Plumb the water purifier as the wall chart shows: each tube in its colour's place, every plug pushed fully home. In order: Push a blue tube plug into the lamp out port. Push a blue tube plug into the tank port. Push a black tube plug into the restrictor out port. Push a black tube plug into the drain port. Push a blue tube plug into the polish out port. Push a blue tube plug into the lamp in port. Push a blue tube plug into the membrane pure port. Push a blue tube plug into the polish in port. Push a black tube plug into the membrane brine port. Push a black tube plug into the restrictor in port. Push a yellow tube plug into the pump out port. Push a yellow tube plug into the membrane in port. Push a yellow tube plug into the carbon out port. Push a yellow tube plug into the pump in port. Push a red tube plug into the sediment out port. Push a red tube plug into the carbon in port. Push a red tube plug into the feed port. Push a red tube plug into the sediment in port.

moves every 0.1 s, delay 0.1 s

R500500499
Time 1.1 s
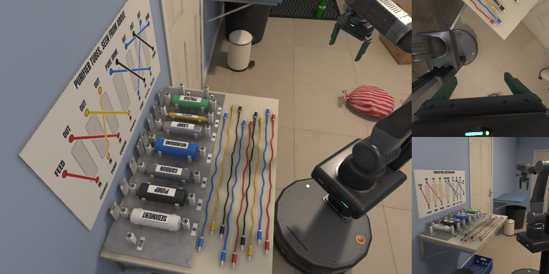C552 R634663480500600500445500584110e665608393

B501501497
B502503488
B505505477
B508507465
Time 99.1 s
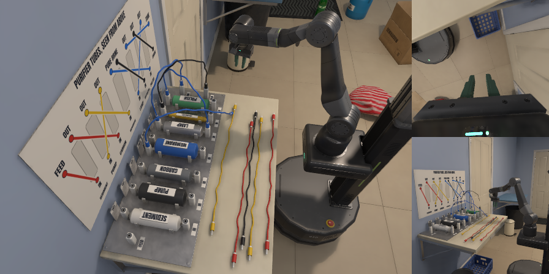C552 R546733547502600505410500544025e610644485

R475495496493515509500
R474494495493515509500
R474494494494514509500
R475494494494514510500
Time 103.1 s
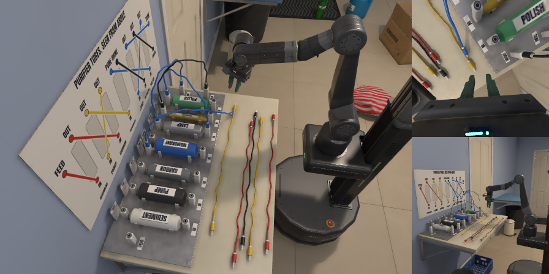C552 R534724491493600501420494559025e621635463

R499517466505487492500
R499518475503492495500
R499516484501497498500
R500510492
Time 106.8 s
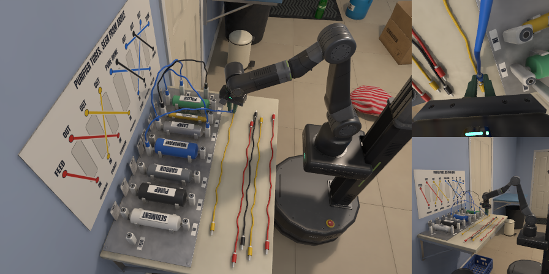C552 R533739476503600507411499546013e612638457

R497472499491511511500
R498472499490511511500
R498472500490511511500
R497472503490512511500
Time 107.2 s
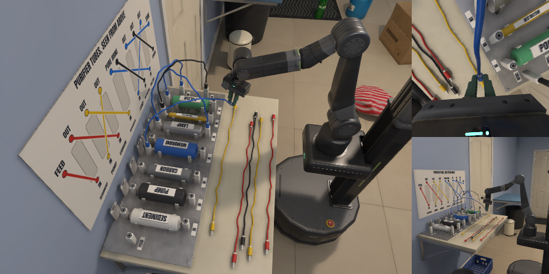C552 R532727475487599494421493560013e623634459

R497475508490512511500
R497478513490511511500
R496481518490511511500
R495484521491512511500
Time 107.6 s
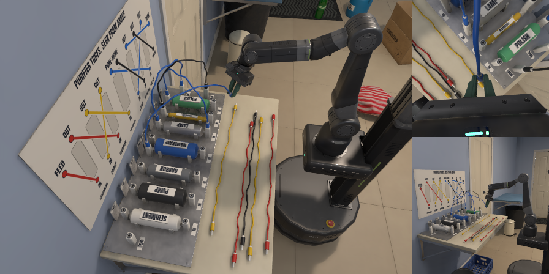C552 R530716479469594484434491575013e632632461

R490490520491512511500
R485495515491512511500
R480503506490511511500
R478510497490511511500
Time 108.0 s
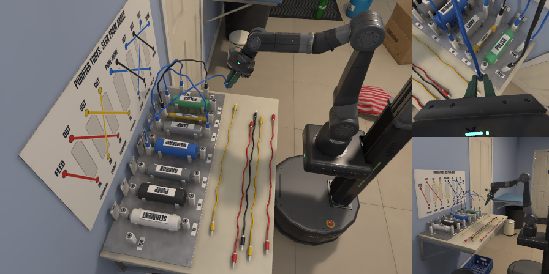C552 R525711487451584478450493586013e635632463

R478515493491511510500
R480516492492510509500
R485515494495506506500
R490513496
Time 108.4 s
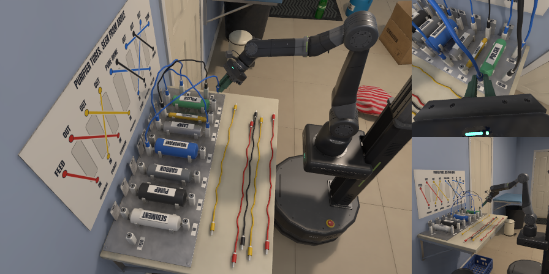C552 R515717485435572476465499594013e630633465

R495508498
R499502499
R501500499
hold
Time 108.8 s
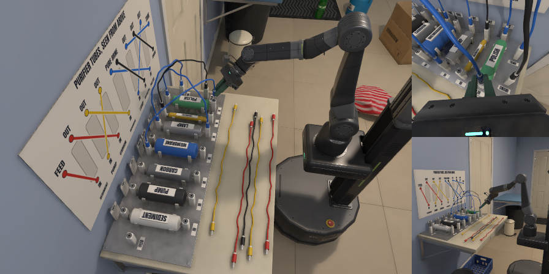C552 R512721484433571476467500594013e627633465

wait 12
R500504500
R499509500499501500500
R499511500
R500510500
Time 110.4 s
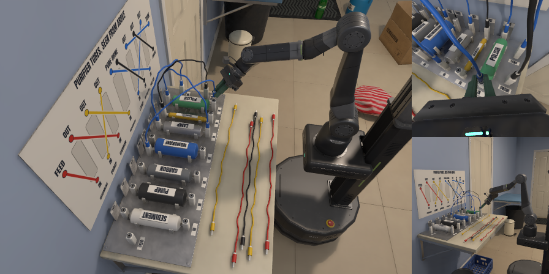C552 R512723484433571476467501595013e625634466

R500511500
R500513499
R499516499
R499516499
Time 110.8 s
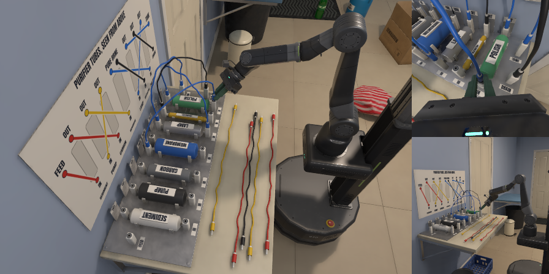C552 R512728484433570476468501595013e623635466

R499515499500500499500
hold
hold
R500506499
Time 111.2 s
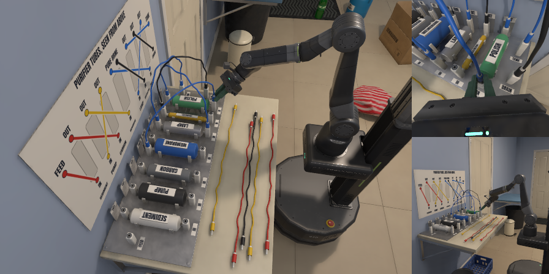C552 R512729484431569476468500595013e622635467

R501502500500500497511
R501501500
hold
hold
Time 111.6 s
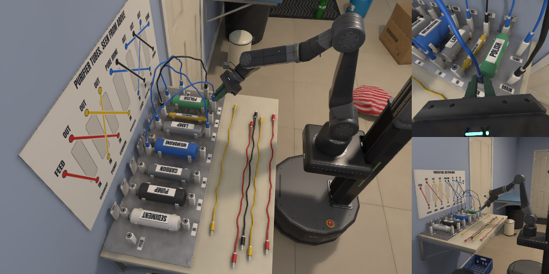C552 R512729484432570476468501595013e622635467

R503498500
R510491503
R518483506
R526475507
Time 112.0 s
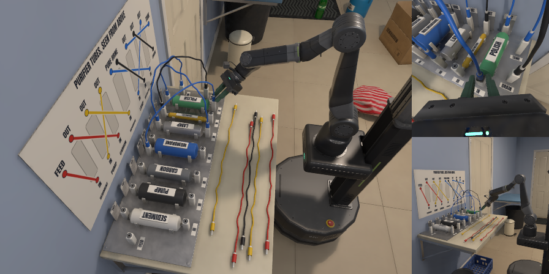C552 R513728485433570476468501595024e624634466

R531470504
R533469496
R533471487
R530475483
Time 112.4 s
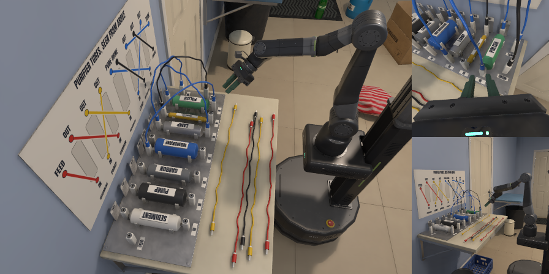C552 R526716486433570476468501595024e640631463

R524480485
R516495490
R509509495
R503509498
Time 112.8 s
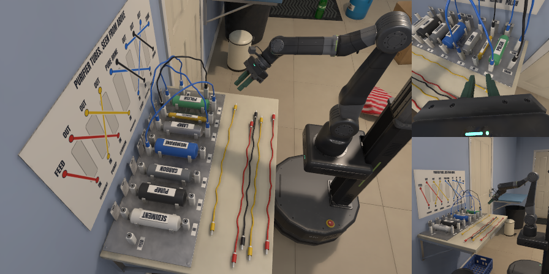C552 R537709480433570477468501595024e654629458

hold
hold
R500500500
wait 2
R499501499
hold
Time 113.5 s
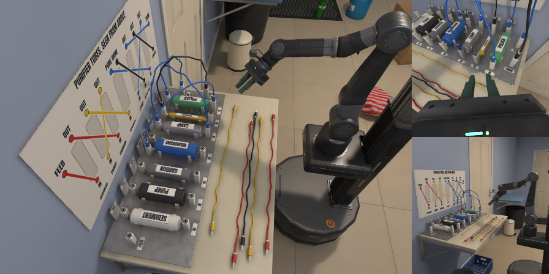C552 R538711479433570476468501595024e654629458

hold
hold
B500503500
B500511500
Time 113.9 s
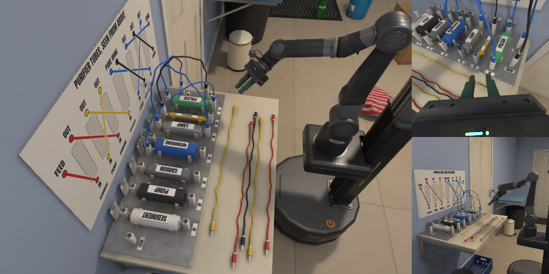C552 R537711479433570476468501595024e654629458

B500522500
B500533501
B500544501
B500552500
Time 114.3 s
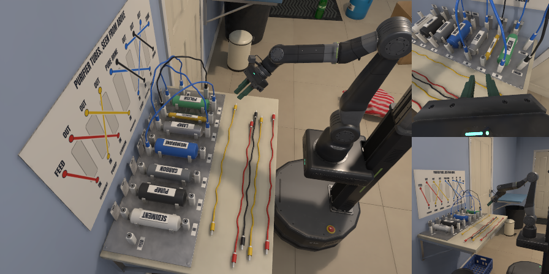C552 R535711468433570476467501595024e652629450

B501558500
B501562501
B500564501
B500564501
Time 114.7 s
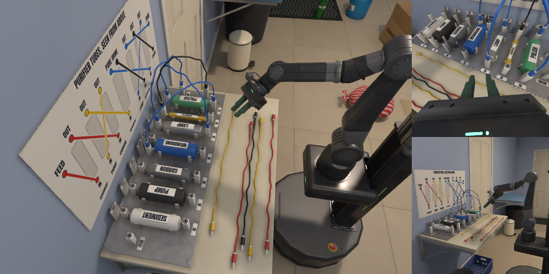C552 R530711442433570476467501595024e647629425

B500562501
B500557501
B500550501
B501542500
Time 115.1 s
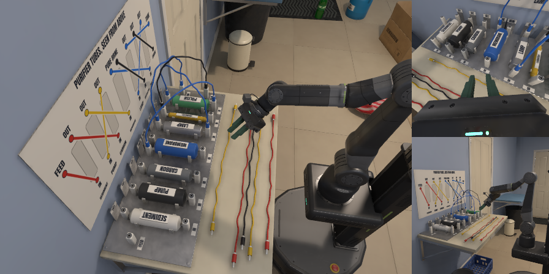C552 R526711415433570476467501594024e643629398

B501532500
B500521500
B500510500
R501499502
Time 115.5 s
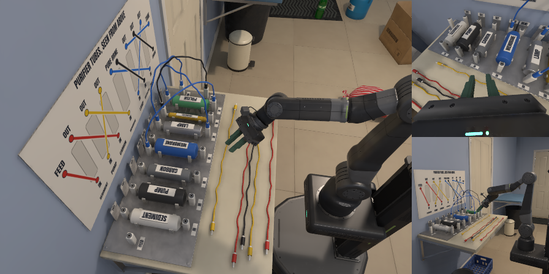C552 R523711403433570476467501594024e640629384

hold
hold
hold
R502501492496505495493
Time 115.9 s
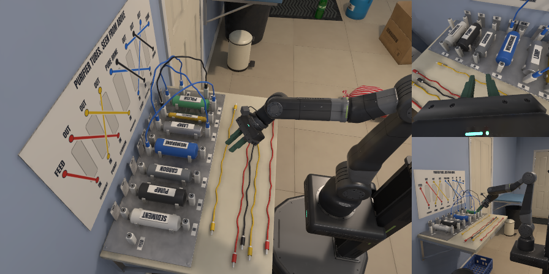C552 R523711403433570476467501594024e640629383

R503503484492511491500
R504504480491512489500
R504505479491512489500
R503506479491512489500
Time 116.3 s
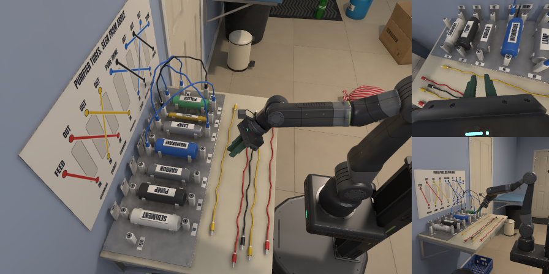C552 R525713397439576477483515597017e641629383

R504506479491512489500
R504506479491512489500
R504506479490512489500
R504505479490512489500
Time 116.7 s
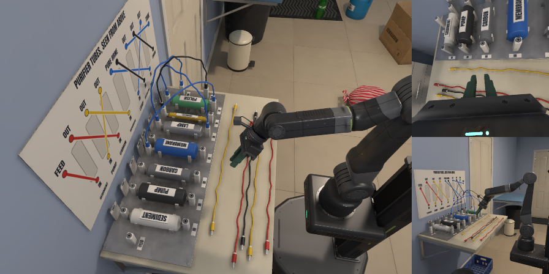C552 R526715387449583477505530595017e640629383

R504505479491512489500
R504505479491512489500
R504505479490512489500
R504505479490512489500
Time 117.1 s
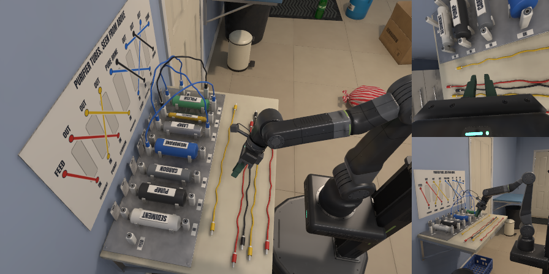C552 R528718378458587474528540587017e637629382

R504505479491512489500
R504505479491512488500
R504505479491512489500
R504505478491512489500
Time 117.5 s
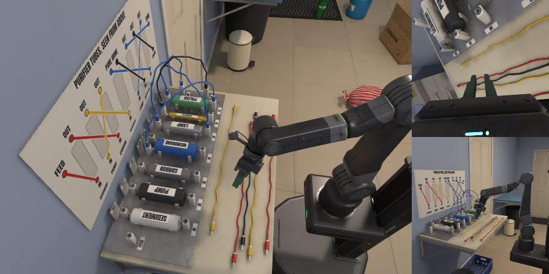C552 R529720369468589468551545574017e633630382

R504504478490512489500
R503504479490512489500
R504504479491512489500
R504504478491512489500
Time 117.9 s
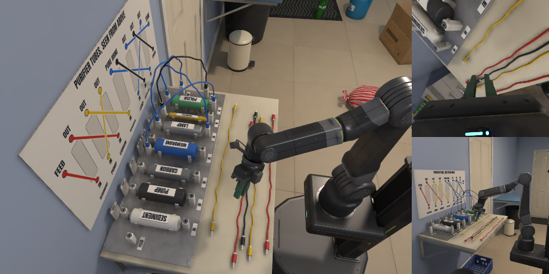C552 R531722359476589460571543555017e629630381

R504504478490512489500
R504504478490512489500
R503504479491512489500
R503504479491512489500
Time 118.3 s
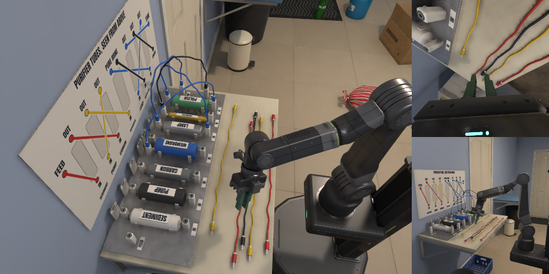C552 R532724349483586452586536535017e625631379

R503504478490512490500
R503505479490512490500
R503507480491512489500
R503508480491512489500
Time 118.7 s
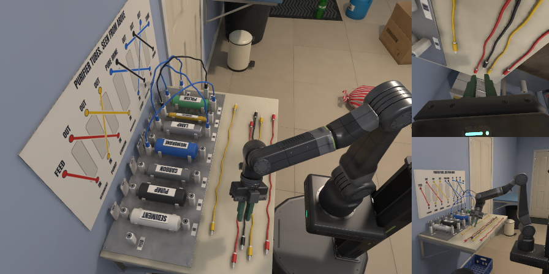C552 R533727339487581443596525513017e622631378

R503509481491513489500
R503512484490513489500
R502514486491512489500
R501515490493509492500
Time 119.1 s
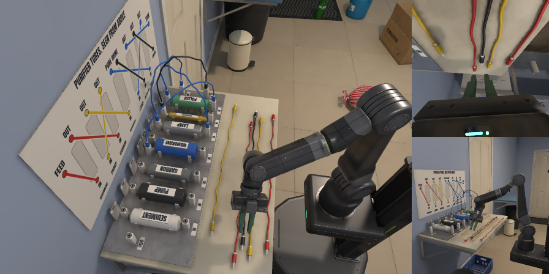C552 R534732332488574434599508491017e617632377

R501516494495506495500
R501510498497503497500
R501504499
hold
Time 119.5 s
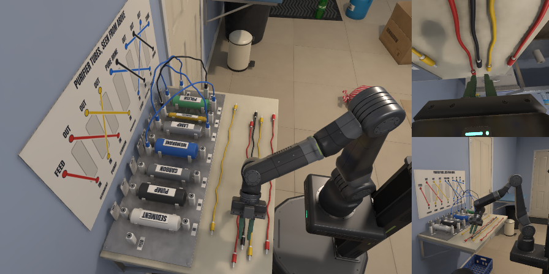C552 R534737329488571430599500483017e612634376

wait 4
R501499501
hold
R501499501
hold
hold
R501508501500501500500
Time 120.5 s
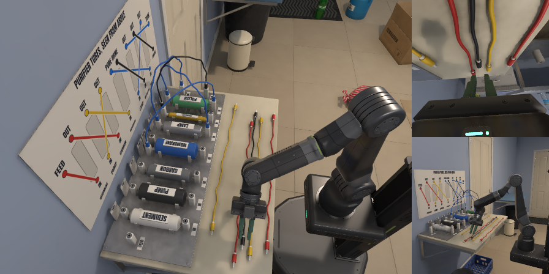C552 R534737329488571430599500484017e612634376

R501515501500502500500
R500515500500502500500
R501511500
R503506500
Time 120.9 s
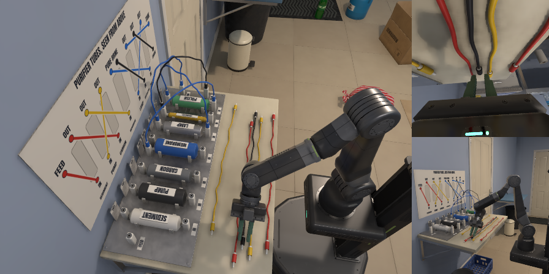C552 R534743329487571431598500481017e609635375

R504502500
R503500500
R502502500
R502505500
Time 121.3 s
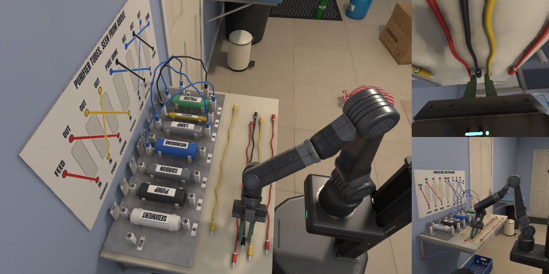C552 R535744329487571431598500481018e608635375

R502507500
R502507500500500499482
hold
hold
